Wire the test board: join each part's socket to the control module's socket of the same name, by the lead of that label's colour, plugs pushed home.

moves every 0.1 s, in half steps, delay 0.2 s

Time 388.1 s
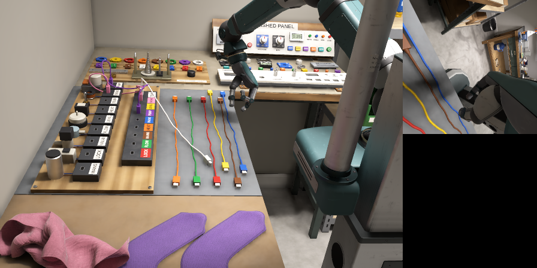C529 R539637540470578446591540508014t515527624i515567625m506544574e576537504

R483500466508454529500
R483498466510454526500
R483498466510454526500
R483498466511452524500
R483498466510452522500
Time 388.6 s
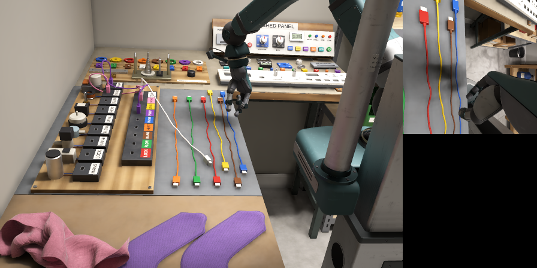C529 R534636530475575439566560546014t515527624i515567625m506544574e579527495

R481498466512452521500
R481498466512452521500
R483498466513452519500
R483498466513452519500
R482498464515452518500
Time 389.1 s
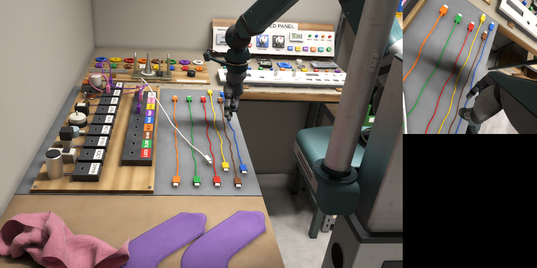C529 R529636519489578439521562576014t515527624i515567625m506544574e582519484

R481498465517450517500
R482498464516450515500
R482498462518452515500
R482496462518452515500
R482496462520452514500
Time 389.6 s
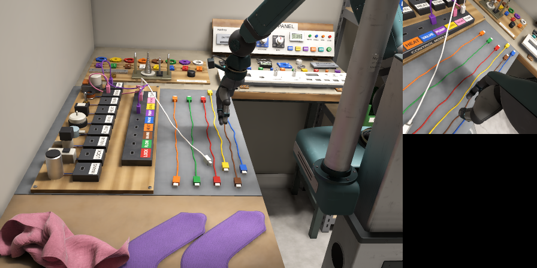C529 R525636510503586450475549583014t515527624i515567625m506544574e584514476

R482498462519452512500
R481498460521452511500
R483498459522452513500
R483498459524454513500
R483498459524454513500
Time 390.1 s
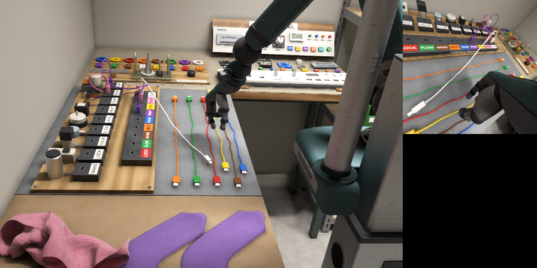C529 R521636502510594468438531572014t515527624i515567625m506544574e586512471

R483498459524454513500
R483498459526454512500
R485500459526454512500
R484500457528456511500
R484500457528456513500
